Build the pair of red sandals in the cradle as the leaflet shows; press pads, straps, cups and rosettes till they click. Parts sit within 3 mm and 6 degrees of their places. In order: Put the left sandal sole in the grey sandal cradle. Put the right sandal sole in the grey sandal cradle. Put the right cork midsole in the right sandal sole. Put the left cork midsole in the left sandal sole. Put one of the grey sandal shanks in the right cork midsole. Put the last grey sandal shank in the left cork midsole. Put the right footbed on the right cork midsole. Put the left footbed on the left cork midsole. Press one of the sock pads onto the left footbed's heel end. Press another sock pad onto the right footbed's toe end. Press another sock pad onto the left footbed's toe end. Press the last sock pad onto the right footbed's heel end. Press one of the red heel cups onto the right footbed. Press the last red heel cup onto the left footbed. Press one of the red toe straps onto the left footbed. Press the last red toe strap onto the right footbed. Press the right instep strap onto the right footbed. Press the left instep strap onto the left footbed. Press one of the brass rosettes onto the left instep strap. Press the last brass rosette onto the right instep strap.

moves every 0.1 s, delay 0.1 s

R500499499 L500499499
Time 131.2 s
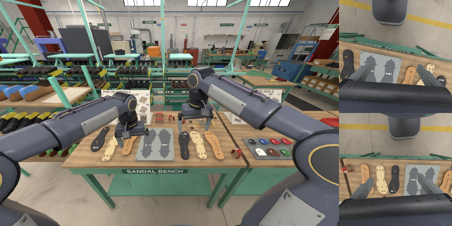C535 R528591343500600500401500489110e570544278 L461611339500600500401500489110e430544268 E493535

B503499499
B512495497
B524490494
B534485491
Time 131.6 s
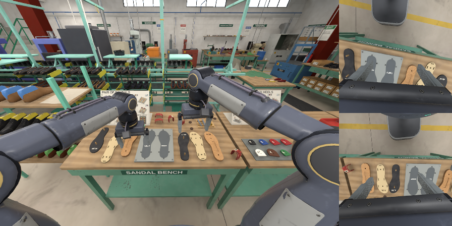C535 R528590344500600500401500489110e570544278 L461611340500600500401500489110e430544268 E493535

B543482489
B550479488
B556476486
B557475485
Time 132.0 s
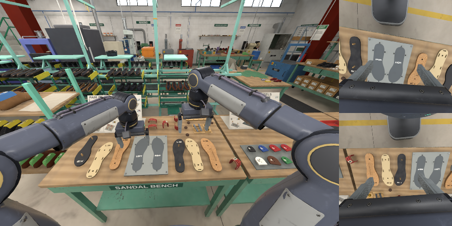C535 R528591343500600500401500489110e569544275 L461611340500600500401500489110e429544265 E493535

B556476485
R500499497 B554477486
B549479488
B541482490
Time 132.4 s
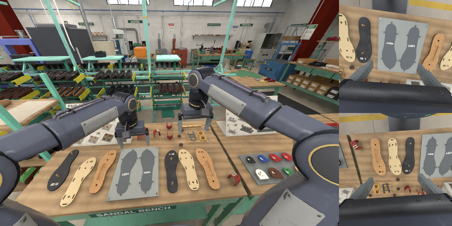C536 R528591343500600500401500489110e569544275 L461611339500600500401500489110e429544265 E493535

B532487492
B522491494
B510496497
hold
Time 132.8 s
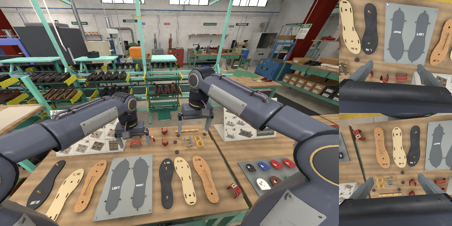C536 R528591342500600500401500489110e570543276 L461611339500600500401500489110e429543266 E493535

hold
hold
hold
hold
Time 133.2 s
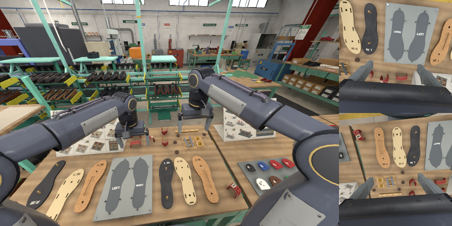C535 R528591343500600500401500489110e570544278 L461611339500600500401500489110e430543268 E493535

hold
hold
E502505
E508526
E517554
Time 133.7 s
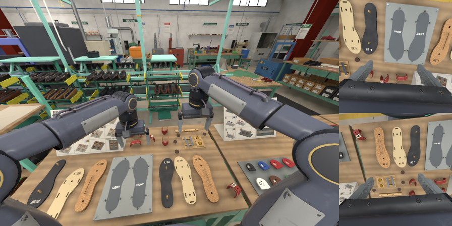C536 R529590343500600500401500490110e570543277 L461611340500600500401500489110e430543269 E494535

E523575
E523576
E517555
hold
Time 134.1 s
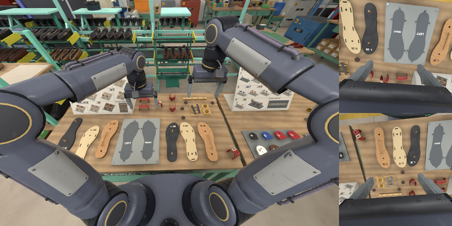C553 R539584343500600500400500499110e574537274 L472605346500600500400500499110e434537278 E499552

hold
hold
hold
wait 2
R496498496500500500466 L494498499500500500466
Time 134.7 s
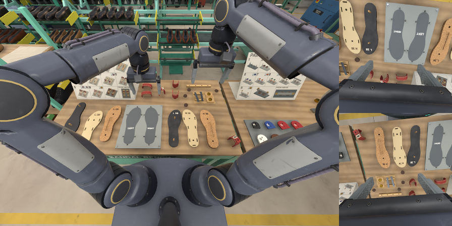C557 R542583343500600500400500501110e575536273 L474603347500600500400500501110e435536280 E500556

R491498493 L487497499500499500500
R485507489 L475497500500495500500
R481519487 L465499500500489500500
R478531486 L456503501500479500500
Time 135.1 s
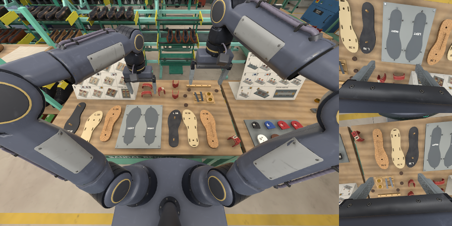C557 R538584340500600500400500501110e575536272 L469603347500600500400500498093e433536278 E500556

R477540485 L453508501500470500500
R479544485 L451512501500464500500
R480545486 L451515501500461500500
R480545486 L452517501500459500500
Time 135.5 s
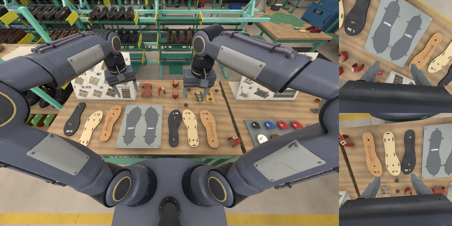C557 R528601334500600500400500501076e574536272 L448606348500600499410500456076e428536273 E500556

R481545487 L453518501500459501500
R481546486 L452519500500458501500
R481545487 L454520501501460500500
R481544487 L454521501501460500500
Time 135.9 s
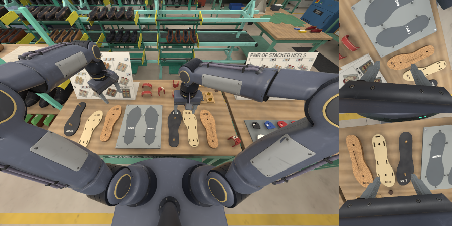C557 R520622329500600500400500501076e571536277 L427614349500600499454500411076e426536273 E500556

R481543486 L453521501500459501500
R483536488 L453521501500459501500
R486528490 L454521501500459500500
R491519493 L453521501500459500500
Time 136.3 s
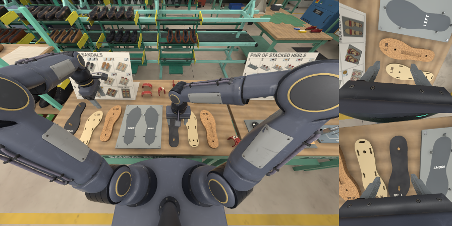C557 R511641323500600500400500501076e564538286 L406624350500600500515500401076e425539279 E500556

R495511495 L453521501500459501500
R497506497 L453520500500458501500
R499503498 L454520501501459501500
R500501498500499500500 L454519501501460501500
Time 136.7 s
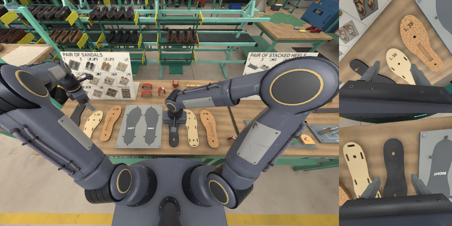C557 R508647321500600500400500501076e561539290 L385634351501600499571499430076e422544290 E500556

L455518501500462501500
L457516501500467500500
L459514501501473500500
L466511500501482501500
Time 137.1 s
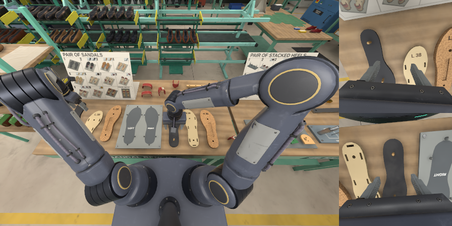C557 R508647321500600500400500500076e560539290 L365642352501600499598499480076e416554301 E500556

L472508500500490501500
L481505500500496501500
L488503500
L494501500501500500500
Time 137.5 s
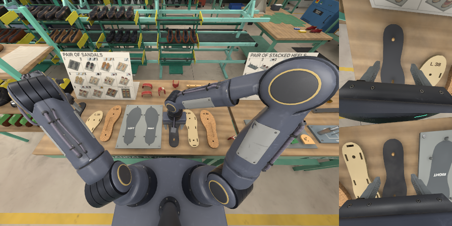C557 R508647321500600500400500500076e561539290 L352647352500600499600500499076e410563306 E500556

L497500499
hold
hold
hold
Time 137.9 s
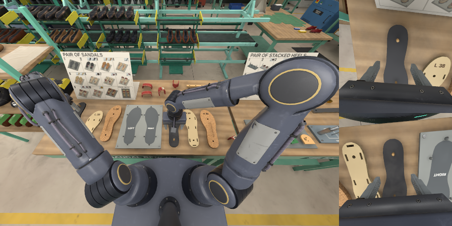C557 R508647321500600500400500500076e561539290 L350648353500600500600500499076e408564306 E500556

hold
L501498499
R502499499 L501497498
hold
L502498499
hold
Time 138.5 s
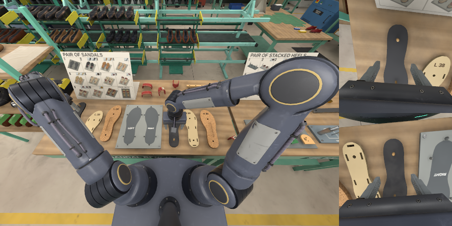C557 R508647321500600500400500500076e561539290 L350647352500600500600500499076e408564306 E500556

L501499499
R501500498
R501503498
R501508499
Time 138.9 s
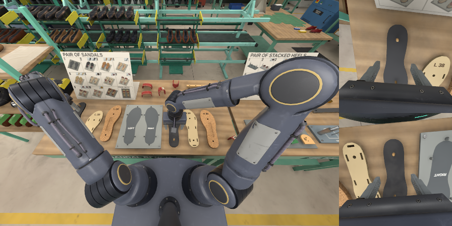C557 R508647321500600500400500500076e561539290 L350647352500600500600500499076e409564306 E500556

R501515499
R501519499501501501500
R501517500
R501514499
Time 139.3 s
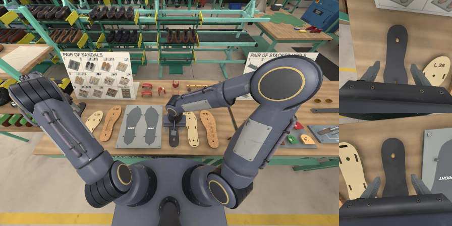C557 R508654321500600500400500501076e558541293 L350647352500600500600500499076e409564306 E500556

R501510499
R501507499
hold
hold
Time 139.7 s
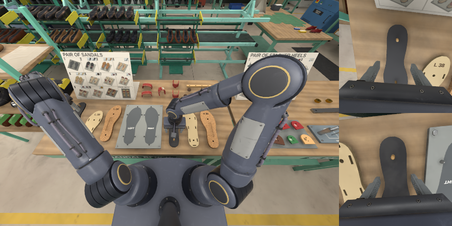C557 R508659321499600500400499501076e556542296 L350647352500600500600500499076e409564306 E500556

R501499499500500500460
R501499499500500500460
R500500499500500500460
R500500499500500500460
R501499499500500500460
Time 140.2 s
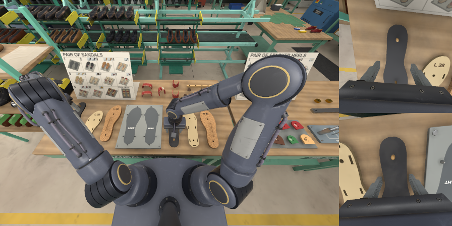C557 R508659321500600500400500501059e556542296 L350647352500600500600500499076e409564306 E500556

R501499500500500500490
R501499500500500500490
R501495499500500500490
R501490499
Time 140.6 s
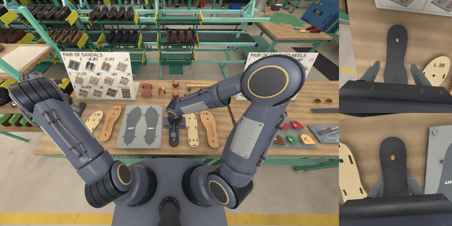C557 R508659321500600500400500501055e556542296 L350647352500600500600500499076e409564306 E500556

R501483499
R501477499
R501480499
R501487499
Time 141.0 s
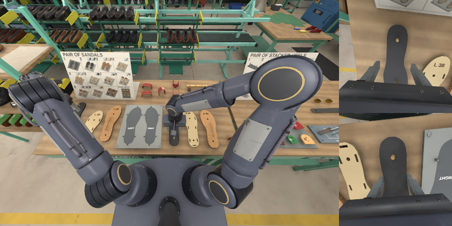C557 R508652321500600500400500501055e559540292 L350647352500600500600500499076e409564306 E500556

R501493499
hold
hold
hold
R495497500501500500500 L501502500
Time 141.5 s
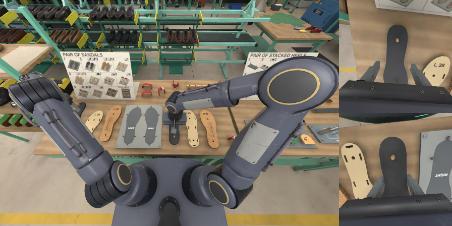C557 R508648321500600500400500501055e560539290 L350647352500600500600500499076e409564306 E500556

R488495500 L501507500
R476493500500499500500 L500514500
R464493501e480506514 L500519500
R455495502501499500500 L500518500
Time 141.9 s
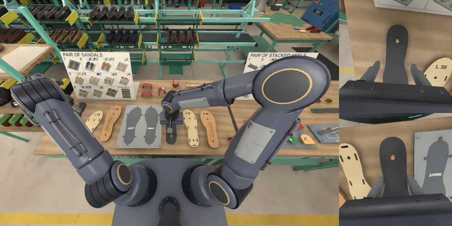C557 R502647321500600500400500501055e557540292 L350651353500600500600500499076e408565307 E500556

R450497503 L501513500500500501500
R448499502500499501500 L501509499
R447501502500499501500 L501505499500500500460
R448503503501499500500 L501502499500500500460
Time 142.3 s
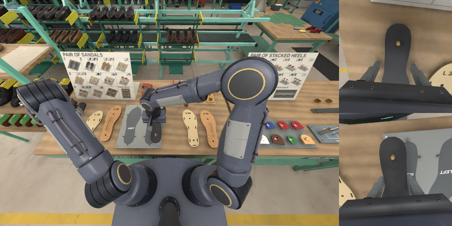C557 R481646323500600500400500499055e542544299 L350658353500600500600500499076e407568309 E500556

R449503503501499500500 L501500499500500500460
R452504502501498501500 L502499499500500500460
R455505502 L502498499500500500460
R464506501 L501499499500500500490
